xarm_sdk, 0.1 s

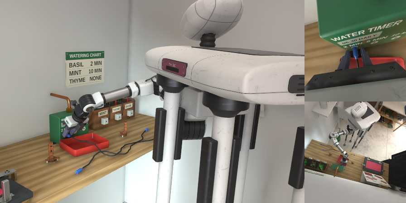R 719 394 56, 51 33 -79, 53 -85 -1, 32. Base. Camera -657 545 554, 89 -38 -23, -38 -92 5
arm.set_servo_cartesian([718.7, 393.7, 55.8, -179.6, -37.5, 31.8])
arm.set_gripper_position(245)
base.move(0.0, 0.0, 0.0)

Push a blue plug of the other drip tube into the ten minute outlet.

arm.set_servo_cartesian([716.1, 391.9, 58.9, -179.6, -37.5, 31.8])
base.move(0.1, 0.1, 0.0)
